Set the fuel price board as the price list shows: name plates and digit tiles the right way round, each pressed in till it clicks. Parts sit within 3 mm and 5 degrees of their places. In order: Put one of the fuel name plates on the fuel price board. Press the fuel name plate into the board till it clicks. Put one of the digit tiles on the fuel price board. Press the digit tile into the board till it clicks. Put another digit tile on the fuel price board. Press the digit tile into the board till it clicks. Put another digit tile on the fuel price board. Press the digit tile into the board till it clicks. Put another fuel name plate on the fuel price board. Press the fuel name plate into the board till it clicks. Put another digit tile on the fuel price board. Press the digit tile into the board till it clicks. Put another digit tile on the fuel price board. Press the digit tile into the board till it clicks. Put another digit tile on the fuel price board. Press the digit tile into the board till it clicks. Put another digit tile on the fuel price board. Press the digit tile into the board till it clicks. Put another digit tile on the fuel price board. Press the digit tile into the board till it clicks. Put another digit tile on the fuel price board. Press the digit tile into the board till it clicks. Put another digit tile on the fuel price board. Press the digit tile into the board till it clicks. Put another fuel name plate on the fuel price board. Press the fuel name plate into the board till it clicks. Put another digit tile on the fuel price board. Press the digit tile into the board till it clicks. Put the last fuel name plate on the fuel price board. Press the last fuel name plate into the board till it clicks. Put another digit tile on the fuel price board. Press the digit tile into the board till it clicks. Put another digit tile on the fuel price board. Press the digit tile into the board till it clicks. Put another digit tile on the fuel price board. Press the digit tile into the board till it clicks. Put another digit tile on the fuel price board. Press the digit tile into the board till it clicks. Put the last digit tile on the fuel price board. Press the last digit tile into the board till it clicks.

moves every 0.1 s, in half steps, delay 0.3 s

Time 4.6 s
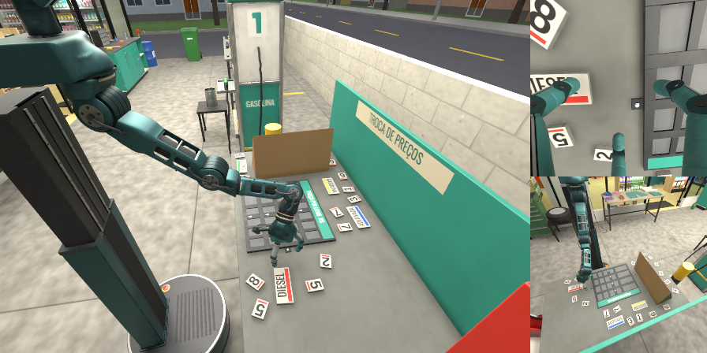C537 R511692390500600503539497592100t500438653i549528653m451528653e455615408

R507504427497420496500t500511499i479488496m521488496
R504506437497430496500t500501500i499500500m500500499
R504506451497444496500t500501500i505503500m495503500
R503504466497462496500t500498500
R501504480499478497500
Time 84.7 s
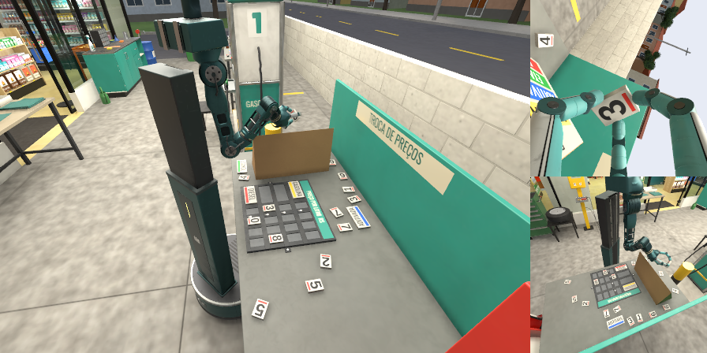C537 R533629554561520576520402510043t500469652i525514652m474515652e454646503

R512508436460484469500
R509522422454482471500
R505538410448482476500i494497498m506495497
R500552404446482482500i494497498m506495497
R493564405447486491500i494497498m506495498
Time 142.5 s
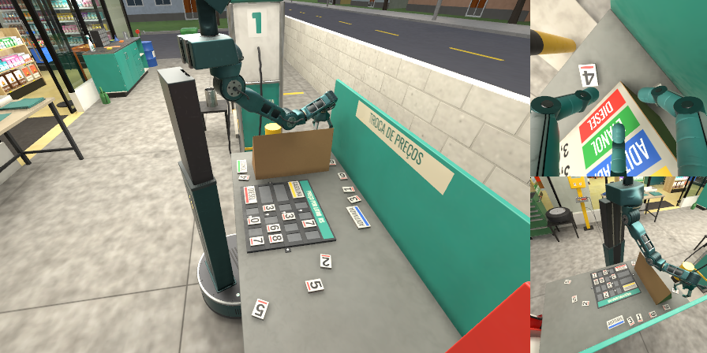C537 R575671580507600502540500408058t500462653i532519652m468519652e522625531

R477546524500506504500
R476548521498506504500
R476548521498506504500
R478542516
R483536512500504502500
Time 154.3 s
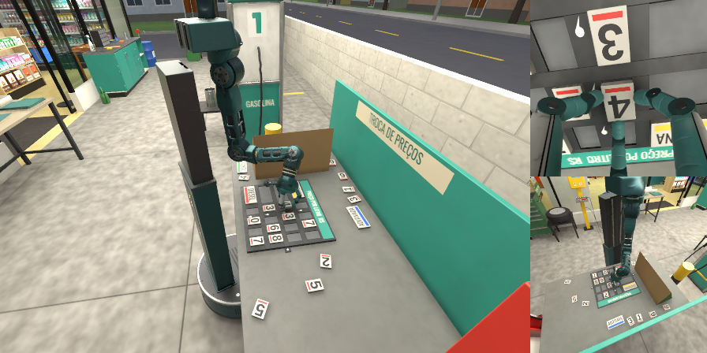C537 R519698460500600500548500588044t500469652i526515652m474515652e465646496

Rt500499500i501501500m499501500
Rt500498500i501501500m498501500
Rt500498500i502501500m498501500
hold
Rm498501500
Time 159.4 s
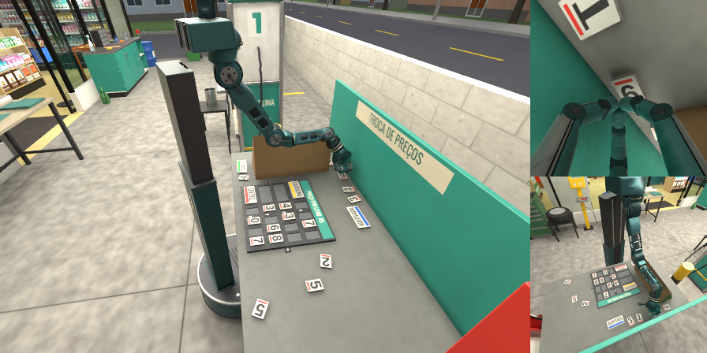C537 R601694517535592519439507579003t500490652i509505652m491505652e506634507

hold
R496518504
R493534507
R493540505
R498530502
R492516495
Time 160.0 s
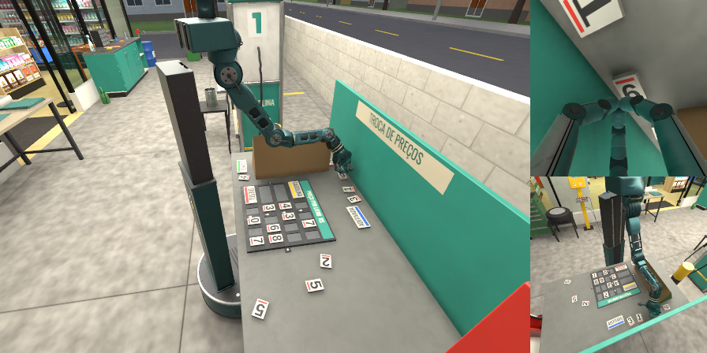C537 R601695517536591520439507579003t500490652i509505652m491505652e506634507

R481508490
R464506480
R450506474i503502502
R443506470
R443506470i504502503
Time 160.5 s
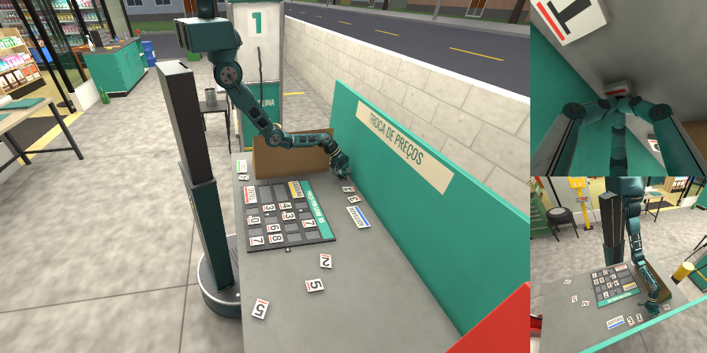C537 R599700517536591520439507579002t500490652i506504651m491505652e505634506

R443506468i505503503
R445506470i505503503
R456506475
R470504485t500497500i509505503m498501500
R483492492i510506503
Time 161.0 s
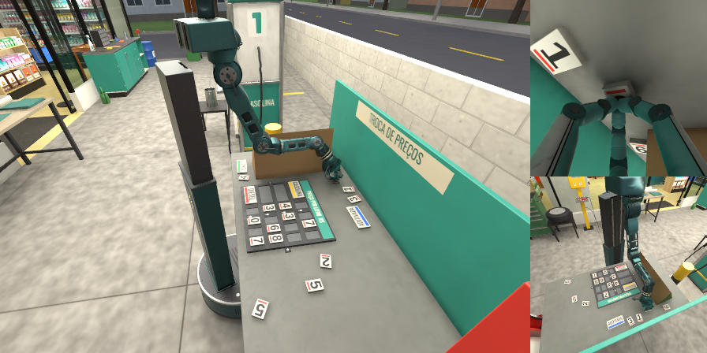C537 R586700511536591520439507579002t500490652i506504651m491505652e490641502

R490476495i511506503m498501500
R496458498t500494500i514508502m494504500
R500450500t500488500i511507500m490506500
R500464500t500484500i510506499m486508500
Rt500487500m488507500
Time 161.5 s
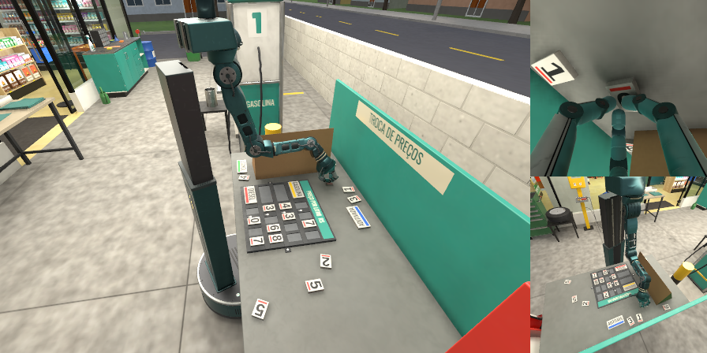C537 R580698507536591520439507579011t500487652i514508653m490506652e483644500

Ri503502499
hold
R502500500498500502500t500498500i502501499m497501500
R502498502491494509500t500494500i506503500m494504500
R502500504484488520500t500494500
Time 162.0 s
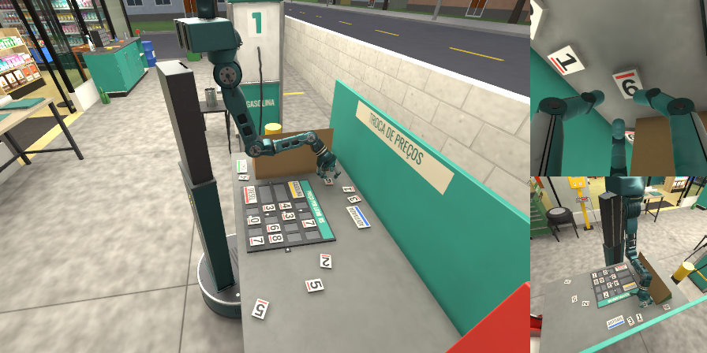C537 R579691507536591520439507579044t500469652i527515653m474515652e483644500

R501502506476480532500
R501504508474472537500
R501506508476464534500
R499510508481460526500
R497508508488466517500
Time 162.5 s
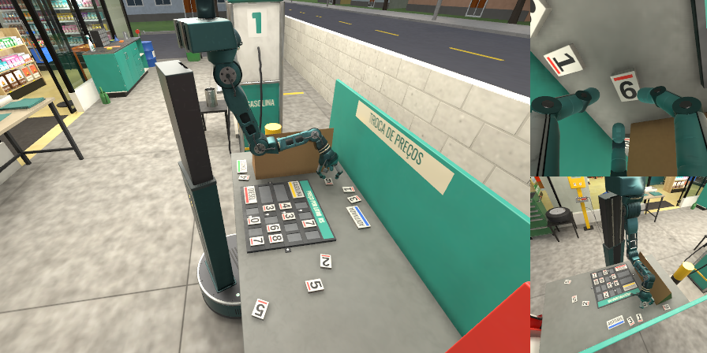C537 R579692507522597512432506573057t500463652i532518653m468519652e490642502

R499506506493476509500
R500504502498488504500
R500502500500496500500
hold
hold
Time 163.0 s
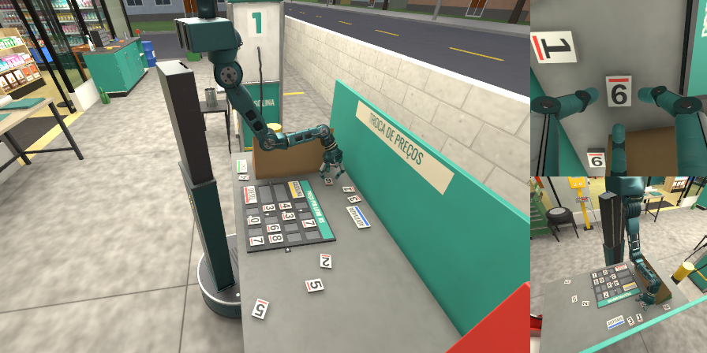C537 R579694509500600500414500550058t500463652i532519653m467519652e499638505

R500522500
R498544500
R498548500
R500532500
R502516500
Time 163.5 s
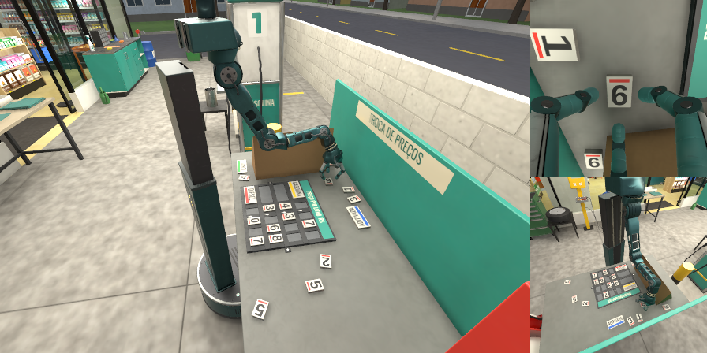C537 R579695509500600500413500549058t500463652i532519653m467519652e498638505

hold
hold
Rt500503500i497499500m502499500
Rt500508500i496497500m507496500
Rt500505500m509495500
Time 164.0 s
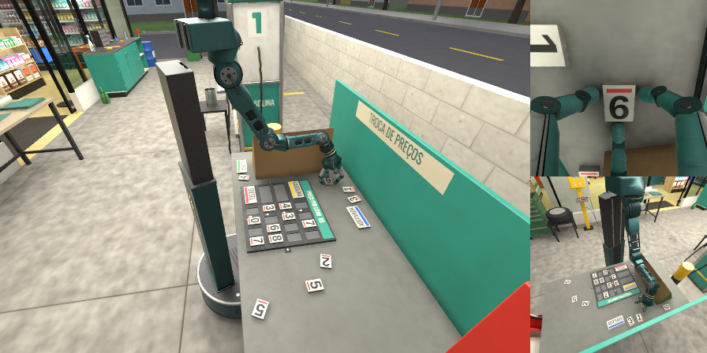C537 R579703509500600500413500549058t500463652i532519653m467519652e499638505

Rt500505500i496497500m504498500
Rt500504500i496497500m504498500
Rt500501500i499500500m501500500
Rt500503499i495497498m505497498
Rt500505498i492496497m508496497
hold
R500490500t500506498m507496498
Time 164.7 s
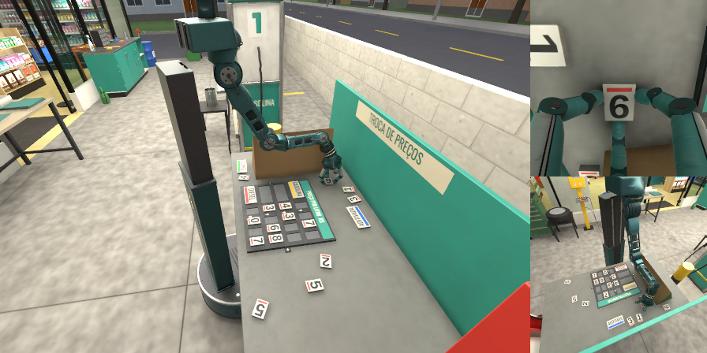C537 R579703509500600500413500549045t500470653i528516653m474515653e499638505

R500478500
R500464500
R498460500
R498472500
hold
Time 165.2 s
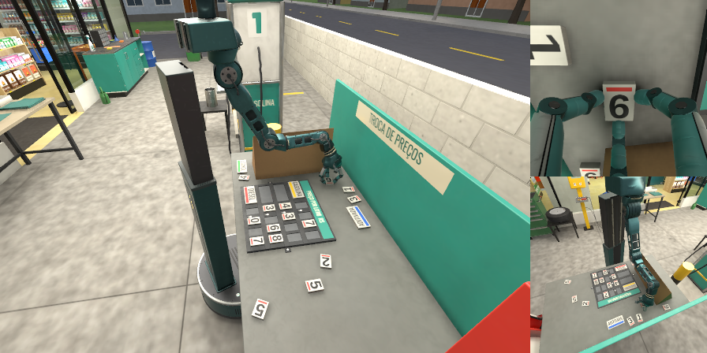C537 R579701509500600500413500549043t500470652i527516652m475514652e499638505

hold
hold
R493494487500506500500
R481490470500514500500
R466486446500526500500
R456484429500536500500
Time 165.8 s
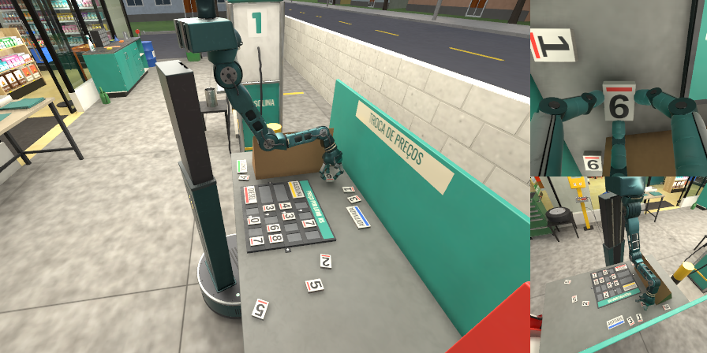C537 R578695509500600500413500549043t500470652i527516652m475514652e498638504

R445490413498544500500
R440496407498546500500
R436502402500548502500
R436502402500550502500
R434502402500552502500
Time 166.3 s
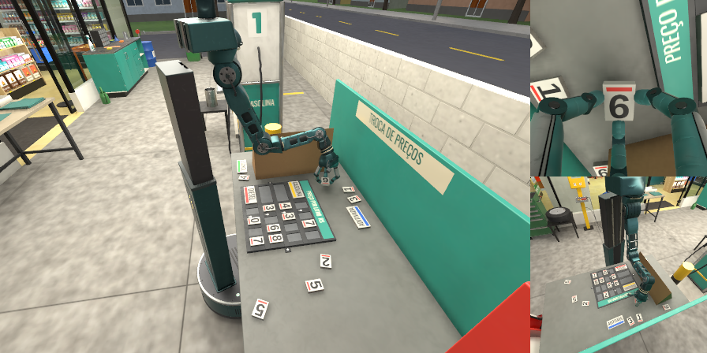C537 R570692495501600500427500569043t500470652i527516652m475514652e491641500

R434500404500550502500
R434500404500550502500
R436500404500550502500
R434500404498552502500
R434498404498552502500
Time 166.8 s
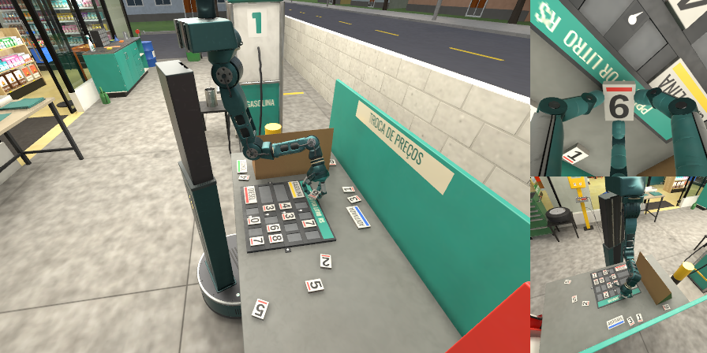C537 R553693470500600501464499593043t500470652i527516652m475514652e481644495

R434500404498550502500
R434504406498548502500
R441512417498544500500
R451518432498536500500
R465518452498526502500
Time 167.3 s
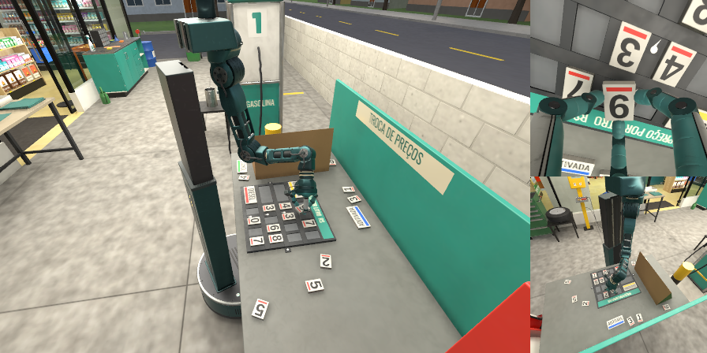C537 R536692445500600501508499600043t500470652i527516652m475514652e478644490

R477514469498516502500
R490508485
R496502496500502500500
hold
hold
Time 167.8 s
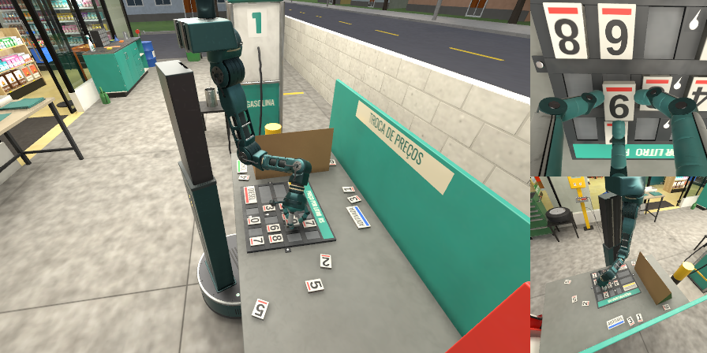C537 R524696430500600500536500593043t500470652i527516652m475514652e478644485

R502508500
R502518500
R500518500
R500512500t500504499i494497499m505497499
R500506500t500501500i498499500m502499500
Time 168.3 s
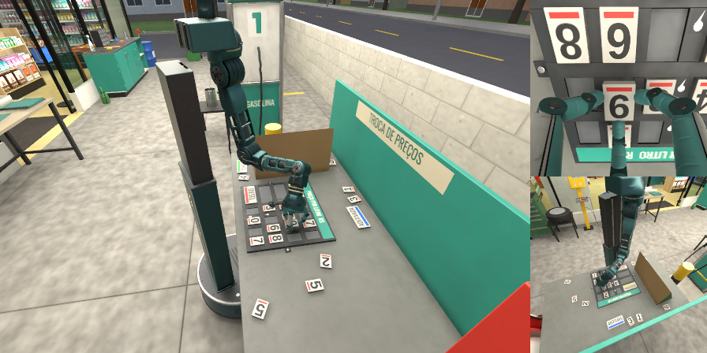C537 R524698429500600500537500593043t500470652i527516652m475514652e478644485

Rt500499500i501500500m499500500
Rt500499500
Rt500498500i502501500m498501500
Rt500498500i502501500m498501500
Rt500497500i503502500m498501500
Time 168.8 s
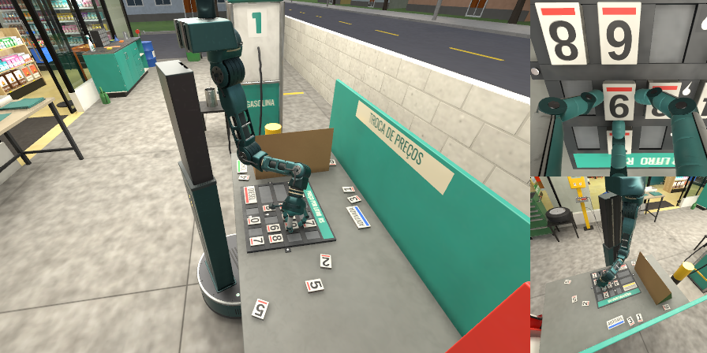C537 R524700429500600500537500593045t500469653i528516653m474515653e478644485

hold
Ri504502500
hold
R500498502i504502500
R500486502
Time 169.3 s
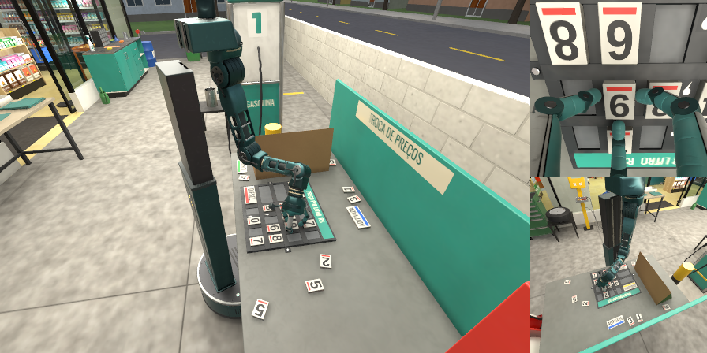C537 R524700429500600500537500593050t500465653i529517652m472516653e478644485

R498476502t500503500i500500501m503498500
R498480502t500509500i493496501m508496500
R496492502t500512500i490494500m510494500
R496500500t500511500i489494500m505497500
R496502500t500506500i495497500m504498500
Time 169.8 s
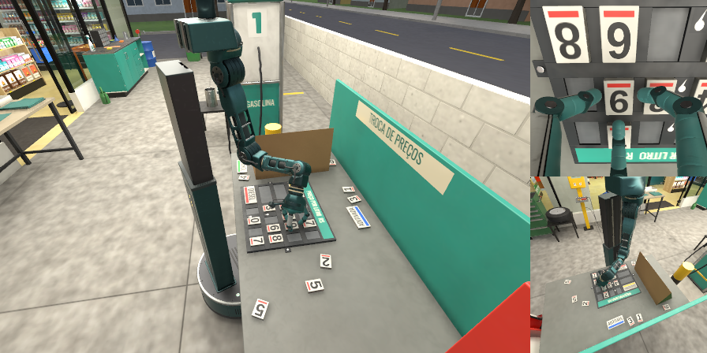C537 R524697429500600500537500593049t500467653i531518652m474515653e478644485

Ri495497500
Rt500503498i496498498m505497498
Rt500501500i498499500m501499500
R500502500
R500508500t500499501
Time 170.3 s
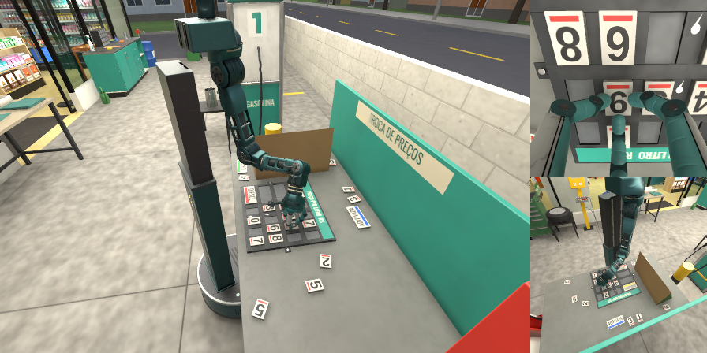C537 R523697429500600500537500593026t500480653i519511653m482510653e477644485

R500514500
R500524500
R500532500
R500532500i499499500
hold
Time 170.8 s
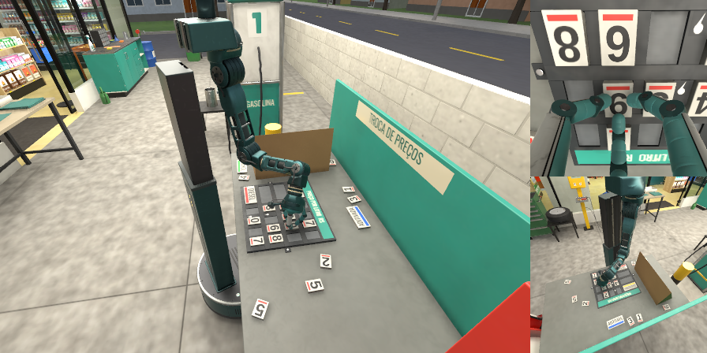C537 R523698429500600500537500593024t500480653i518510652m483510653e477644485

hold
R500506500t500496501i501500501m497502501
R504482502502498500500t500501501i499499501m501499501
R524472517500490500500t500504500i497498500m503498500
R548472536500480500500i496497500m505497500
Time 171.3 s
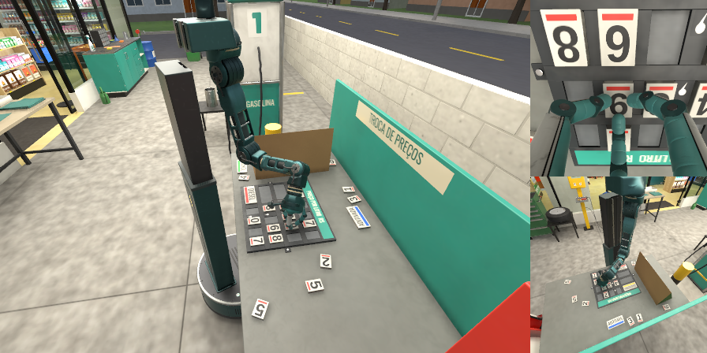C537 R523698429500600499537500593024t500481652i518511652m483510652e478644485

R574480558500470500500t500506500i496497500m505497500
R593482573500464498500i496498500m504497500
R602488578498462496500t500505500i496497500m505497500
R604494578498462496500t500504500i496497500
R604496578500460496500t500502499i498499499m502499499
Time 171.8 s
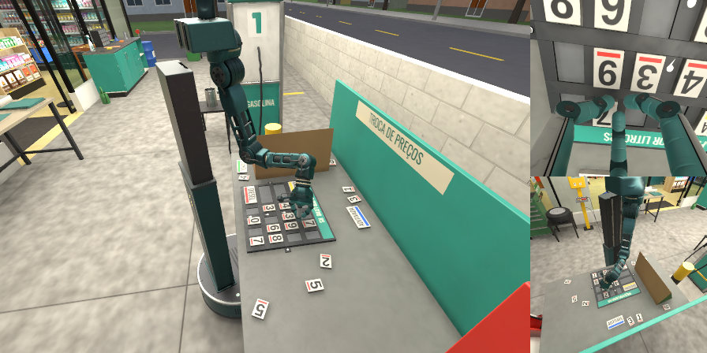C537 R534693438500600500522500597014t500486653i514508653m487508653e480644486

R602496580500460496500t500502499i498499499m502499499
R602500580499460494500t500501500i498499500m501500500
R600502581499462492500t500500501
R600502579499462492500
R600502579499462490500
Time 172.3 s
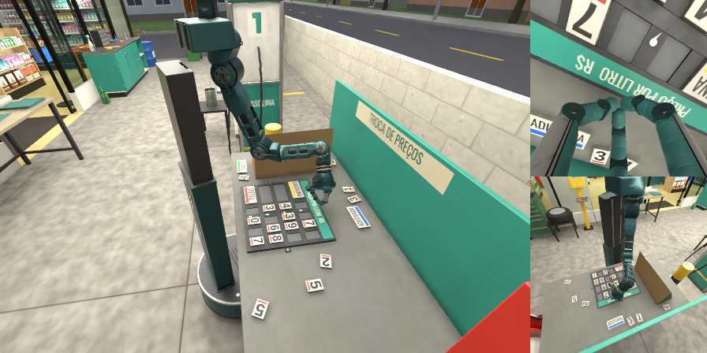C537 R561692458503600499488501599004t500490652i510506652m491505652e492641490

R600504579499462488500
R598506579500462486500
R587506572500466484500
R572508560500470484500
R550508542502478486500
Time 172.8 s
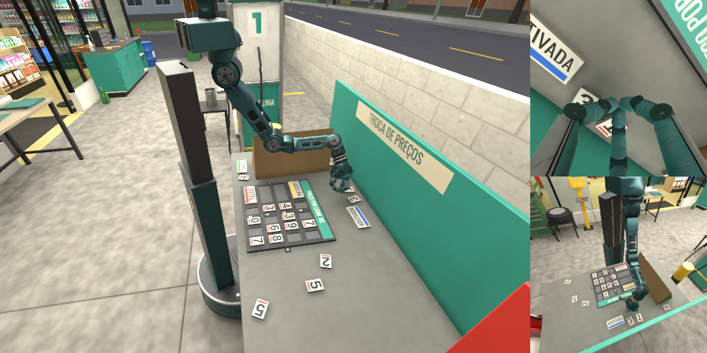C537 R587692478511599500455505589003t500490653i508505652m491505653e505634495

R531504526501486490500
R513502509
hold
hold
hold
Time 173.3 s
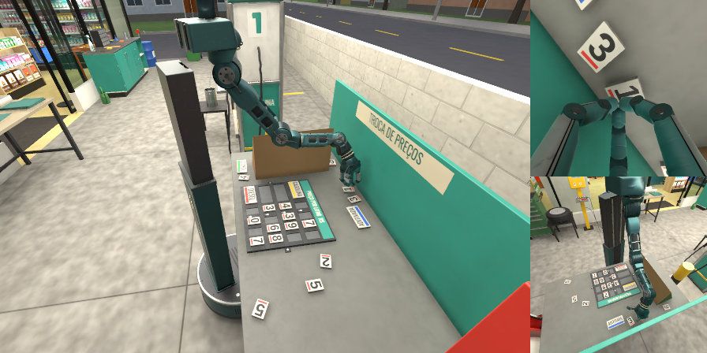C537 R601694490520598503439511578003t500490653i508505652m491505653e514629500

hold
R496518502
R494534503
R496540504
R498530502
R492518501
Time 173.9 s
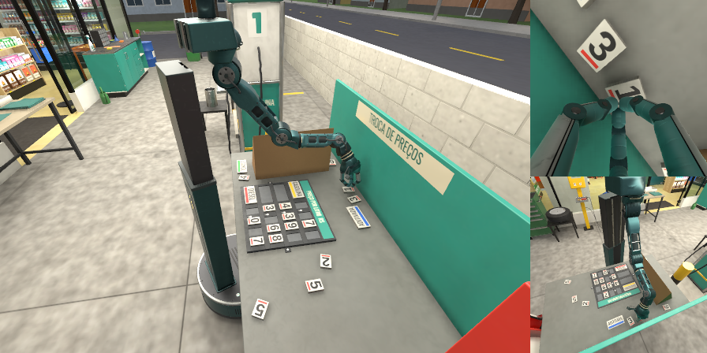C537 R601696490521598503439511579003t500490653i508505652m491505653e514629500

R480510502
R462510502i502501502
R445510502i503502502
R435510503t500500499
R437510505i504502502
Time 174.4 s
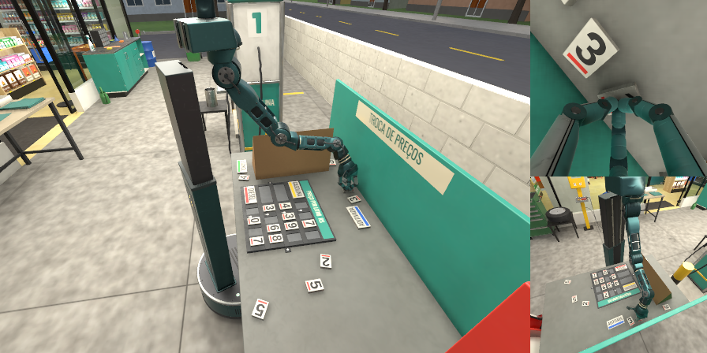C537 R599700491522598503439511579002t500490653i507504651m492505652e513629500

R451510505
R466508502t500497500i507504502m497502500
R482496502i508505502m496502500
R492480501i510506503m495503500
R498458500t500493500i514508502m493504500
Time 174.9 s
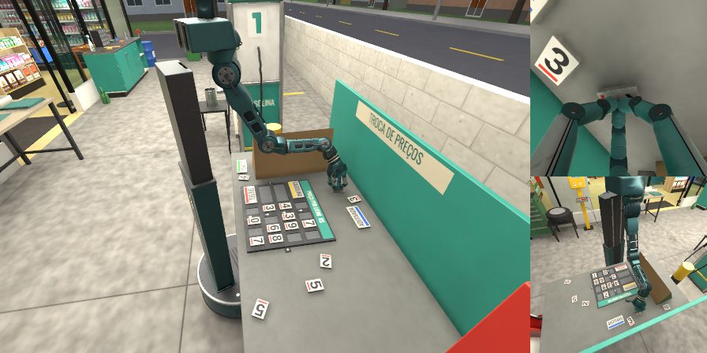C537 R587700492522598503439511579002t500489652i507504651m492505652e499638500

R498448500t500488500i510506500m490506500
R498464500t500484500i510506499m487508500
Rt500488500i507504499
hold
R500500500
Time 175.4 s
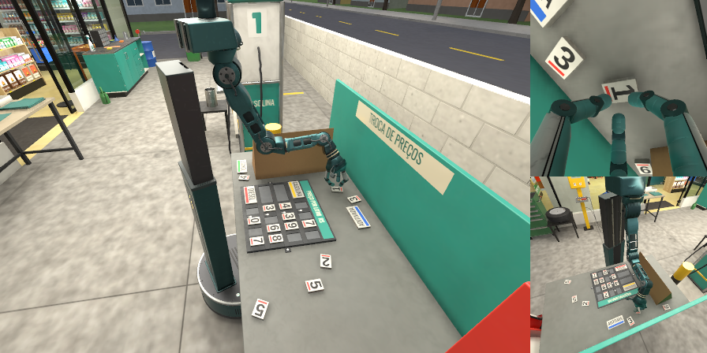C537 R585692492521598503439511579028t500478652i521512653m482510652e496639500

hold
hold
R504498500506512499500t500497500i503502500m497502500
R510498501514526498500t500494500i506503500m494504500
R516496502523544496500
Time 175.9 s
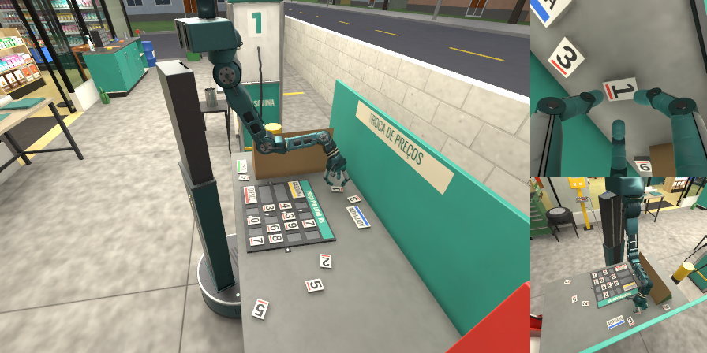C537 R585692492521598503439511579045t500469652i527515652m474515652e496639500

R518494502529556495500
R520490502531568491500
R520490502533574490500t500499500
R516488504536576488500
R513488507538576486500
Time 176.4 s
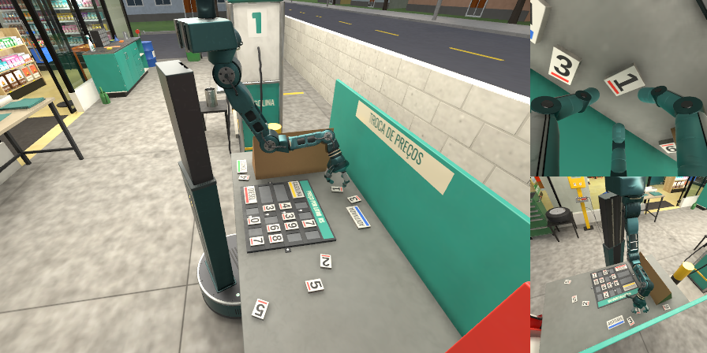C537 R588691492527596512469497595058t500463652i532519652m468519652e500637499

R511488509536576486500
R511488509536576488500
R511488509535576490500
R511488509535578492500
R511490507533578494500
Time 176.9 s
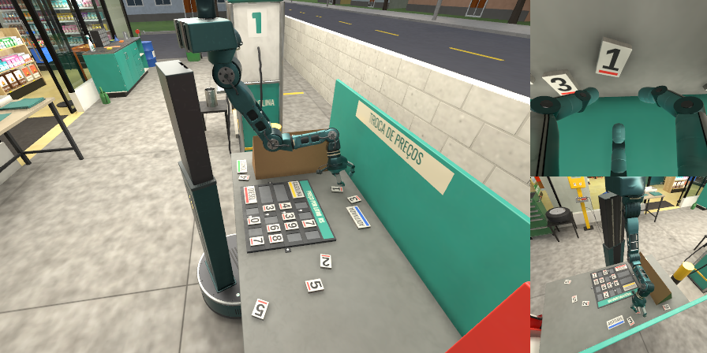C537 R592688494548587515531467589059t500462652i533519652m468519652e504635499

R510492505533578496500
R510494501532578500500
R510496497532580502500
R507502495532580503500
R501506494532578503500
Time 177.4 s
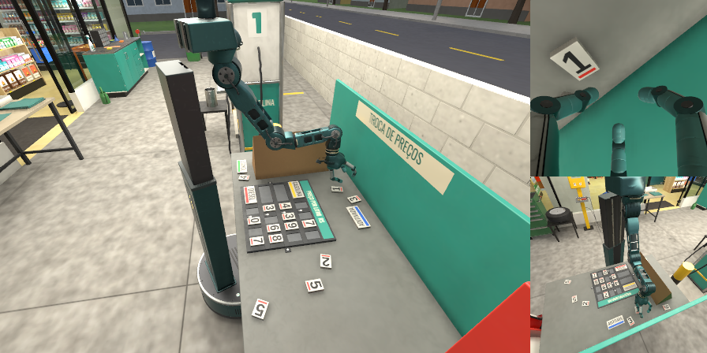C537 R595685496560580502574444537059t500462652i533519652m468519652e507633499

R497508494532576503500
R493508491530574503500
R489510493530572505500
R485510494530574505500
R483510494530576503500
